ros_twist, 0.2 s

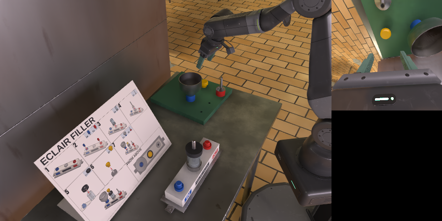R 409 -456 1011, 24 -26 -94, 74 67 0, 70. Camera 625 575 1668, -2 -74 -67, -99 8 -7

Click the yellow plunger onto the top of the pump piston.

twist: {linear: {x: -0.001, y: -0.001, z: -0.101}, angular: {x: 0.00, y: 0.00, z: 0.00}}
gripper: {position: 0.064}
